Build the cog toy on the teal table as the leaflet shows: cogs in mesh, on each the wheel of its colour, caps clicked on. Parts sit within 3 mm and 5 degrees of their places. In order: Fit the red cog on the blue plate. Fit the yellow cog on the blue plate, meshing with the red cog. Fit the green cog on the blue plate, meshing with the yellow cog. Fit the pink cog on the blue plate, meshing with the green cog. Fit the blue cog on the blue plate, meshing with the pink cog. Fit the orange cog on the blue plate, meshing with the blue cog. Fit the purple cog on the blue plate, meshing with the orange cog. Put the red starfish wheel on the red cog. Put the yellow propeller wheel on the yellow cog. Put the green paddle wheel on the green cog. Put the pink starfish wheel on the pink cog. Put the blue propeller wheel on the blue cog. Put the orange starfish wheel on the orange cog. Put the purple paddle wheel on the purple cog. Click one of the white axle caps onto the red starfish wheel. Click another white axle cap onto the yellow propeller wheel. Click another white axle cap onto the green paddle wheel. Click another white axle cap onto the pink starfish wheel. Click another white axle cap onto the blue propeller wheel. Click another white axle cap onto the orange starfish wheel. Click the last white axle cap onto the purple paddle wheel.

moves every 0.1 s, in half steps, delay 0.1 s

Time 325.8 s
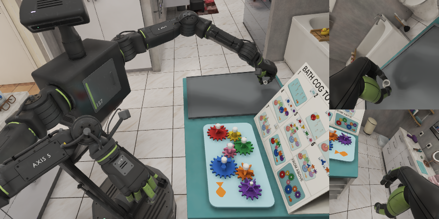C540 R467639332500600501582501442045t515517624i524576625m507577625r490540566l478539559e381603307 L601673488503597525400504496005t516467624i516439625m506455563r490457555l478458551e514602516

L489500507537504501500
L488500506536502503500e511514473
L488502506536502503500e510514472
L488504509537502501500
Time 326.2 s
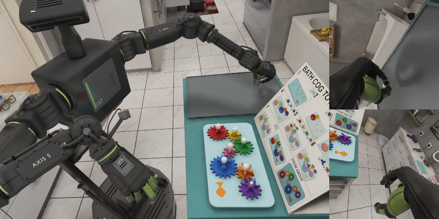C540 R467639332500600501582501442045t515517624i524576625m507577625r490540566l478539559e381602307 L599673490502587550400503499005t516467624i516439625m506455563r490457555l478458551e516603510

L491502508537502501500
L489504507534502502500e510522472
L489510507529502502500
R499498502 L492514507523502503500
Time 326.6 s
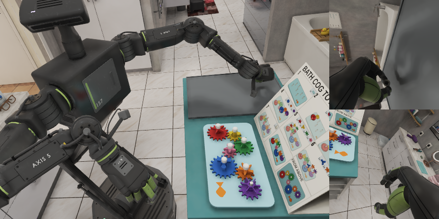C540 R467639332500600501582501442045t515517624i524576625m507577625r490540566l478539559e381603307 L597674492501571571400501501005t516467624i516439625m506455563r490457555l478458551e519606504

L496516505514500501500
L496518502
L496514502
L497506500
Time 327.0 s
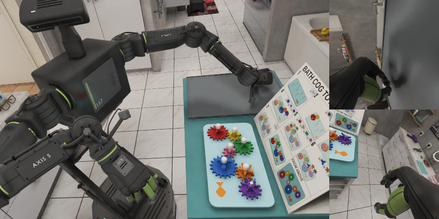C540 R467639332500600501582501442045t515517624i524576625m507577625r490540566l478539559e381602307 L596678493501564577400500501005t516467624i516439625m506455563r490457555l478458551e519609500

L498504499
hold
hold
L499498502
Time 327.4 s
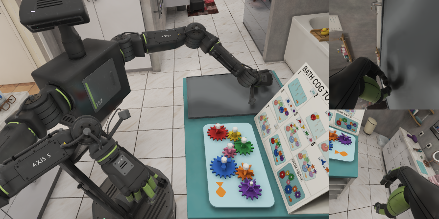C540 R467639332500600501582501442045t515517624i524576625m507577625r490540566l478539559e381602307 L596679493501564577400500501005t516467624i516439625m506455563r490457555l478458551e520610500

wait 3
Lt500495499i500505499
Lt500498500i500502500
Lt500501500i500499500
Lt500503500i500497500
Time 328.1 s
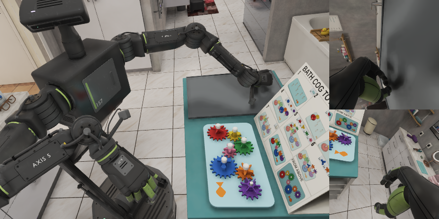C540 R467639332500600501582501442045t515517624i524576625m507577625r490540566l478539559e381602307 L596679493501564577400500501006t515467624i515438625m506455563r490457555l478458551e520610500

Lt500505500i500496500
hold
Lt500503500i500497500m500500502r500501502l500501501
Lt500503500m500502507r500502506l501502505
